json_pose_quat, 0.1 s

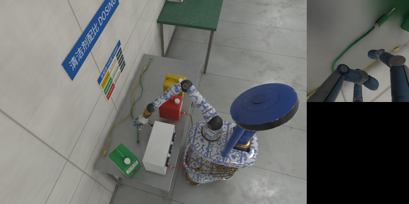R 659 80 862, 42 40 -81, 58 57 59, 46, tips 0 29 102, 28 16 146, -28 16 147. Base. Camera 176 776 2559, 21 -48 -85, -95 -29 -8
{"arm": {"position": [0.659, 0.080, 0.862], "rotation": [0.123, 0.368, 0.878, 0.282], "gripper": 0.046, "thumb": [0.000, 0.029, 0.102], "index": [0.028, 0.016, 0.146], "middle": [-0.028, 0.016, 0.147]}, "base": [0.000, 0.000, 0.000]}

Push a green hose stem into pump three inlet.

{"arm": {"position": [0.656, 0.102, 0.876], "rotation": [0.079, 0.261, 0.919, 0.285], "thumb": [0.000, 0.028, 0.103], "middle": [-0.028, 0.016, 0.146]}}
